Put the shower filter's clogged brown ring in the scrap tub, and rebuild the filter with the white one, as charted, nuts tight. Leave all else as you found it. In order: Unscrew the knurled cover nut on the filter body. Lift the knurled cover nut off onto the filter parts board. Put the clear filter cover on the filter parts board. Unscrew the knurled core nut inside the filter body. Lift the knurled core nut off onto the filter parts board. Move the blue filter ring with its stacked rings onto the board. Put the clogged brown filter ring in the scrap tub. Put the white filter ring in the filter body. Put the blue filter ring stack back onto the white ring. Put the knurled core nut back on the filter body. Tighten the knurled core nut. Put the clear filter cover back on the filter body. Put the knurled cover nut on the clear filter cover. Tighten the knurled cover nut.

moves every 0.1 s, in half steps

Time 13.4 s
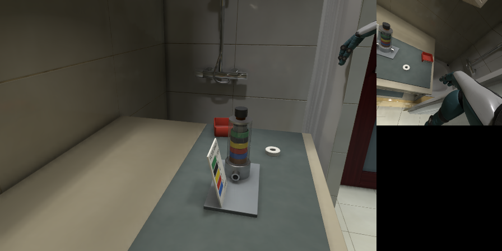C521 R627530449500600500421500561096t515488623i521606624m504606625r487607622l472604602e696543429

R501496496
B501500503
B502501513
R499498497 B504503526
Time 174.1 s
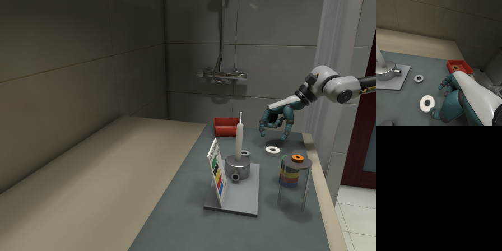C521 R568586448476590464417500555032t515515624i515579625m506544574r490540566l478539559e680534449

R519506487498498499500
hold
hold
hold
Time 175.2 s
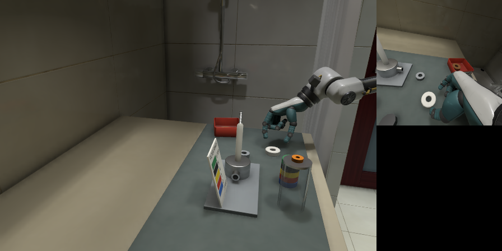C521 R569587448476590464416500555032t515515624i515579625m506544574r490540566l478539559e682533449

R496506494t500496500i500504500
R493516489
R491524484
R489528482
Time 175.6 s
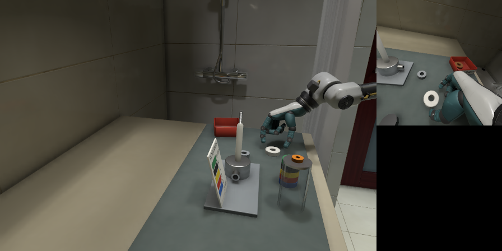C521 R568591446476590463416500555037t515511624i515583625m506544574r490540566l478539559e681538445

R489526482
R492520485
R495510490
hold
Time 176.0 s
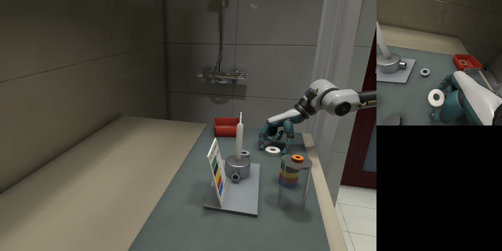C521 R566595443476590463416500555037t515511624i515583625m506544574r490540566l478539559e679544439

hold
hold
Rt500506500i500495500
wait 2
Rt500504500i500495500
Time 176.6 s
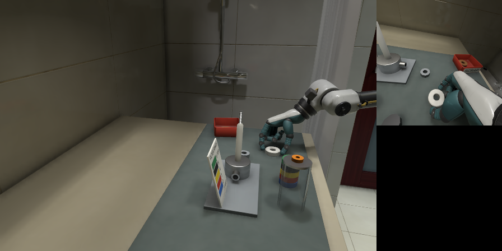C521 R566595443476590464416500555030t515516624i515578625m506544574r490540566l478539559e679544439

Rt500503500i500495500
Rt500504500i500495500
Rt500504500i500494500
Rt500502500i500497500
Rt501507499i501492499m500500499r500500499l501500499
Rt501513497i502487497m500500497r500500497l501500497
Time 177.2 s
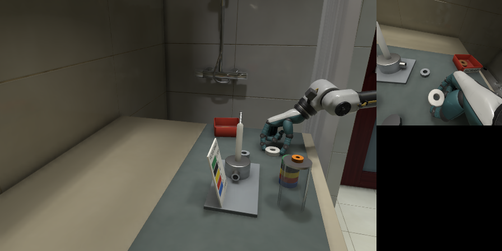C521 R566595443476590464416500555025t515518625i515574626m506544574r490540566l478539559e679544439

R501490498t501515497i502485497
R501474498500498500500t501516497i502484497m500500497r500500497
R499452497m500500497r500500497l500500498
R495428496500496500500m500500497l500500498
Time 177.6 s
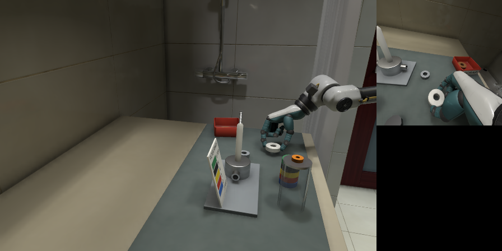C521 R566590443477590463416500554024t515519624i515573626m506544570r490540562l479540556e680541442

R491414489500494500500m500500497r500500497l500501498
R485402482500492500500
R477402475500492500500m500500497r500501497l500501498
R468406468500492500500
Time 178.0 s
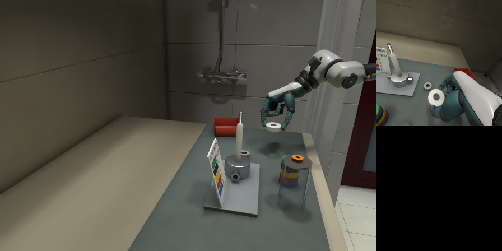C521 R563571441478590462413500550024t515519624i515573626m506544567r491540559l479541554e677528453

R459414459500492500500
R451420450500492500500m500500497r499501498l500501498
R443430443500492500500
R439442437500492500500
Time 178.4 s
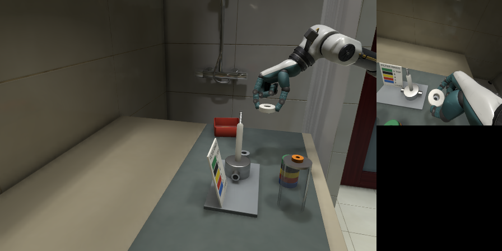C521 R554555431480590461411500545024t515519624i515572626m507544564r490542557l478542551e663536445

R437450435500494500500
R436454434500494500500m500501499r500502499
R436460434500494500500
R437470435502492501500
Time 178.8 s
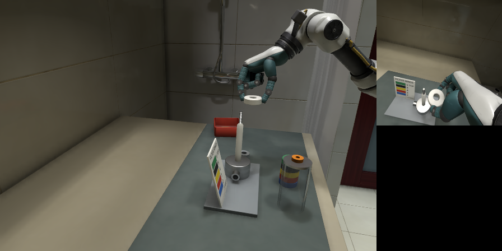C521 R540546418482590460408500540024t515519624i515572626m506545562r490543556l478542551e639546423

R452488448502492501500
R474508470
R493516489
R501508496
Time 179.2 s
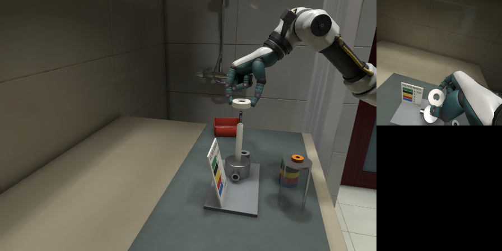C521 R533546410484590460407500537024t515519624i515572626m506545562r490543556l478542551e631546412

hold
hold
hold
hold
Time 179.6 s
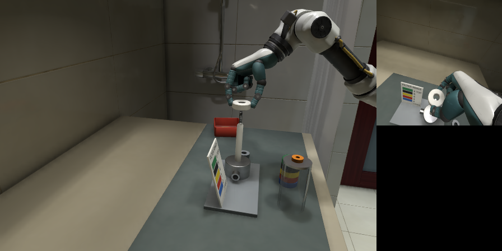C521 R533547410484590460407500537024t515519624i515572626m506545562r490543556l478542551e631547411

hold
R503494497
hold
hold
hold
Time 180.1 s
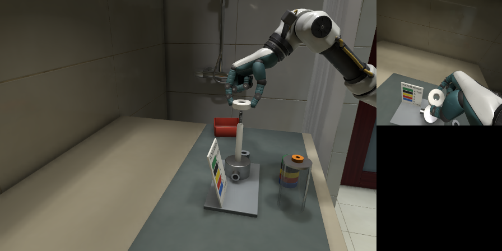C521 R533547410484590460407500537024t515519624i515572626m506545562r490543556l478542551e631547411

R503508499
R501520498
R501530498
R503532499
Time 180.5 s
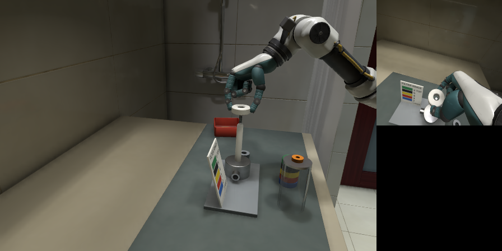C521 R533551410484590460407500537024t515519624i515572626m506545562r490543556l478542551e633548411

R503534499t502516497
R503532499
R503536499
R503538499500500500500
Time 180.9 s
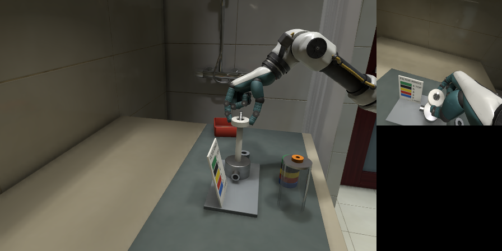C521 R533559410484590460407500537024t515519624i515572626m506545562r490543556l478542551e636550410

R503546497
R501552496
R501554498
R503556499
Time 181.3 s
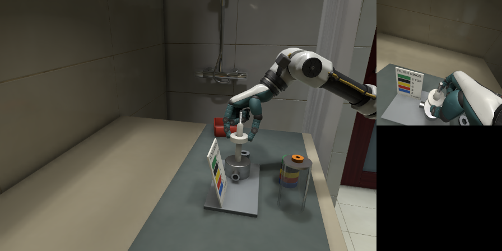C521 R533570410484590460407500537024t515519624i515572626m506545562r490543556l478542551e639552408

R503554499
R503550499
R503538497
R503526497
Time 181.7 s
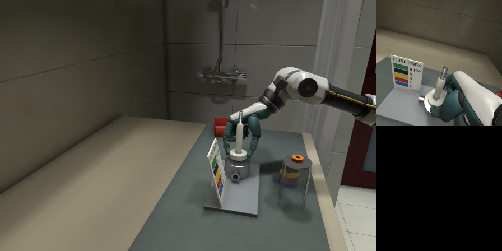C521 R533581410484590460407500537024t515519624i515572626m506545562r490543556l478542551e641554407

R501510498
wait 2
Rt501508499i501492499
Rt499500500i500499500
Rt500498500i500502500
R503496499t500496500i500504500
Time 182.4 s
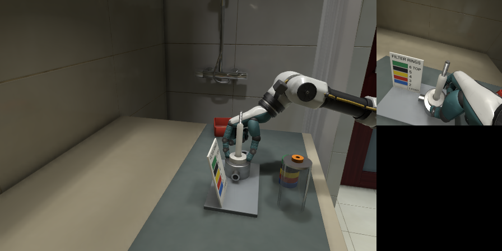C521 R533583410484590460407500537027t515518625i515574626m506545562r490543556l478542551e642554406

R504484506t500490500i500511500m500499503r500499502l500499501
R508468513500498500500t500489500i500512500m500499506r500496503l501497503
R516452522497496501500t500493500i500508500r500499505l500499504
R528446528494492500500t500498500m500500506r500499504l500499503
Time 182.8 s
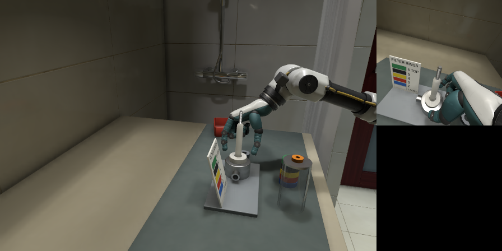C521 R534578413484590459407500536042t515508625i515585626m506544567r490540559l478540553e643553411

R552452522487484500500t500501500m500500506r500500507l500501504
R577464511482476503500m500500505r500499505l501499504
R588476502478470503500m500500504r500499504l501499504
R588488496476468502500r500500502
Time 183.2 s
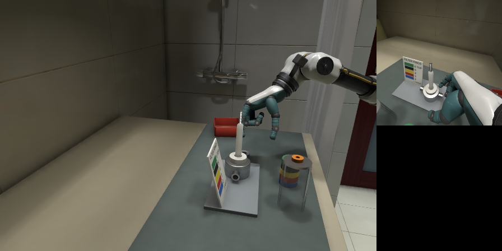C521 R548570416490584447402502521041t515509625i515585626m506544573r490540565l479539558e656547431

R573508495476470502500
R554532497476470502500
R534552501478472501500
R519562500480474502500
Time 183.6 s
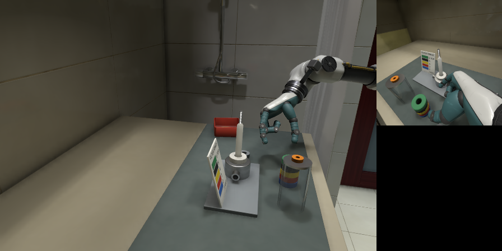C521 R561576415502574433400502499041t515509625i515585626m506544574r490540566l479539559e665539443

R508556501484480503500
R503540499489486503500
R501518498494492500500
R501504496
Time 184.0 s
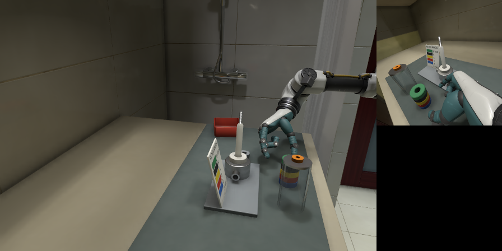C521 R562585415509568427401500487041t515509625i515585626m506544574r490540566l479539559e660542440

hold
hold
R502504488
R504514476
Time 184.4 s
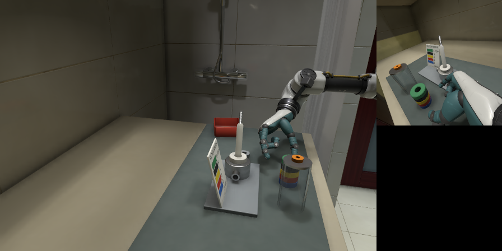C521 R562586415509568427401500487041t515509625i515585626m506544574r490540566l479539559e660542439

R505522466
R506526462
R505526460
R505526460
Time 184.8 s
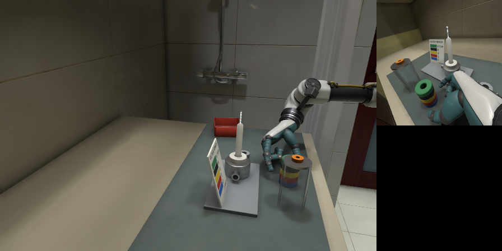C521 R563591407509568427401500487041t515509625i515585626m506544574r490540566l479539559e661547433

R505522466
R505516472
R504508482
hold
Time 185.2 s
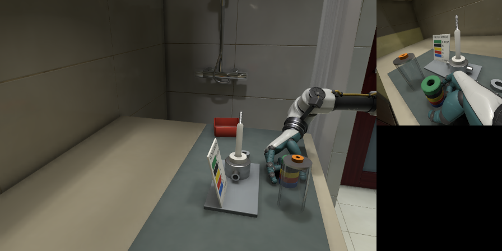C521 R564595402509568427401500487041t515509625i515585626m506544574r490540566l479539559e662550429

R501498498
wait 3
R499498497
hold
hold
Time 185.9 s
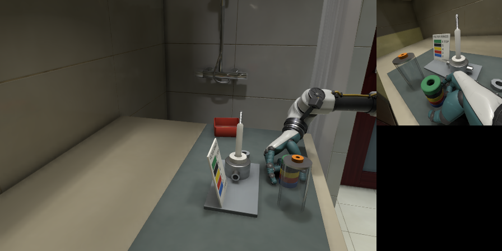C521 R564596402509568427401500487041t515509625i515585626m506544574r490540566l479539559e662551429

hold
Rt500504500i500497500
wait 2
Rt500503500i500497500
Rt500503500
Rt500503500i500496500
Rt500503500i500495500
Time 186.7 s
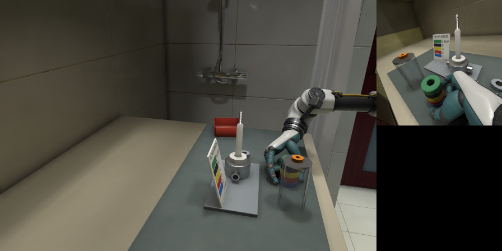C521 R564596402509568427401500487033t515514625i515580626m506544574r490540566l479539559e662551429

Rt500504500
Rt500504500i500494500
Rt500504500i500493500
Rt500504500i500493500
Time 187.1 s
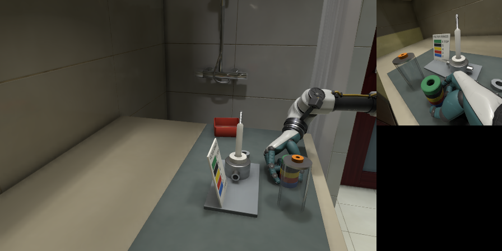C521 R564596402509568427401500487026t515518625i515574626m506544574r490540566l479539559e662551429

Rt499500500i500497499
Rt500508499i500490498m500500499r500500499
Rt501516497i502483496m500500497r500500497l500500498
Rt501522495i502479494l501500497
